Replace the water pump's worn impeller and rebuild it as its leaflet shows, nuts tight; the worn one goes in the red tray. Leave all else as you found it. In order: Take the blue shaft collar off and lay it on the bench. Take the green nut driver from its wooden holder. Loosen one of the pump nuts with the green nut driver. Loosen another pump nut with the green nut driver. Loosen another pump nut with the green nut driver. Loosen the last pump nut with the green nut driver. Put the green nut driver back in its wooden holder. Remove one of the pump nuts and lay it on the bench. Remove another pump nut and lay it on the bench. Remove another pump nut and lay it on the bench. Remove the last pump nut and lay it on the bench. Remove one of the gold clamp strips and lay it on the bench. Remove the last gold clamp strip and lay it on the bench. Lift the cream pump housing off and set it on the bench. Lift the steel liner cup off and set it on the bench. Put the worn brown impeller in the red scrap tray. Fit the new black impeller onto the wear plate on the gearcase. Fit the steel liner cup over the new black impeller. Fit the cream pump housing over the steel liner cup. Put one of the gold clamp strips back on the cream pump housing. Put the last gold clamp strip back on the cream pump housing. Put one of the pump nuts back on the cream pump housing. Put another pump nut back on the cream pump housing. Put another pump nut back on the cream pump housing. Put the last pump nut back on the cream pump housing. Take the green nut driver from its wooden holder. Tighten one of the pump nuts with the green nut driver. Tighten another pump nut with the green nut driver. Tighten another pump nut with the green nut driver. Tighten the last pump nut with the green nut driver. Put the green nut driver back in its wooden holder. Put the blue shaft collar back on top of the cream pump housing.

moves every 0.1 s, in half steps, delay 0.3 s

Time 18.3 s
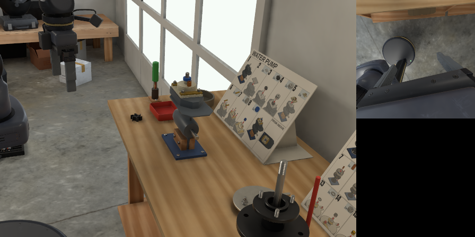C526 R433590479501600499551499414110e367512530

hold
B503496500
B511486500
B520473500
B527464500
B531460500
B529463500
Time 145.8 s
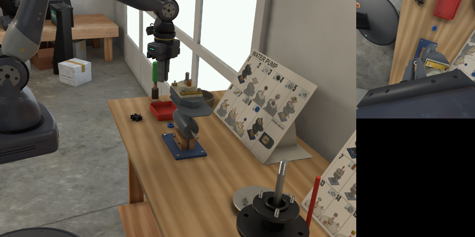C526 R489619564500600500569500573009e418520543

R466594487498604500500
R480598491500604500500
R493598495500604498500
R508596499498604498500
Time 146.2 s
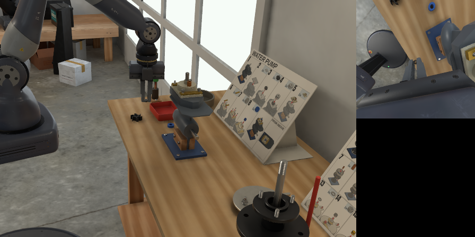C526 R477637560500600500600500503009e418520543

R519590503500600500500
R523574505500586500500
R519556505500568498500
R510538502500538498500
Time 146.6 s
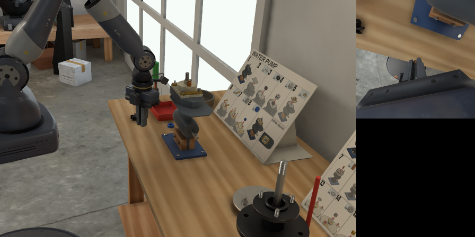C526 R475659559500600500573500431009e431528546

R502526500
R500518498
R498514500
hold
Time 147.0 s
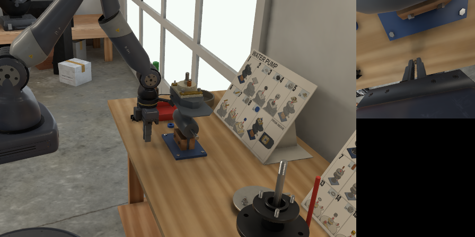C526 R479672560500600500531500405009e442538549

hold
hold
R500500498500500500510
R500498498
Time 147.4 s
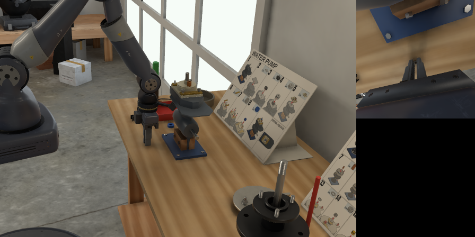C526 R479675560500600500531500405009e444540550

hold
hold
hold
hold
R498490500
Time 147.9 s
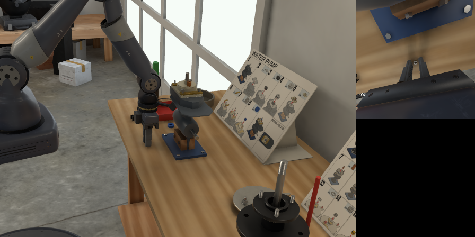C526 R479675560500600500531500405019e444540550

R498480500500502500500
R500460498500514500500
R499442496500526500500
R503414493500538500500
R506394489500546500497
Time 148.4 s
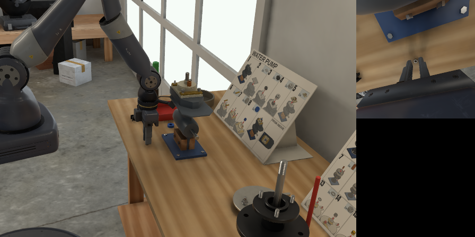C526 R479672560500600500529500404019e442538549

R514384486500550500500
R522382486500550500500
R532382485498550500500
R542384485498550500500
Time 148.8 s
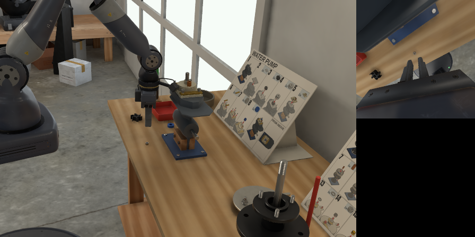C526 R480652558500600500500500400016e431528545

R552390486500550500500
R560394485500550500500
R573400487500550500500
R583414487498550500500
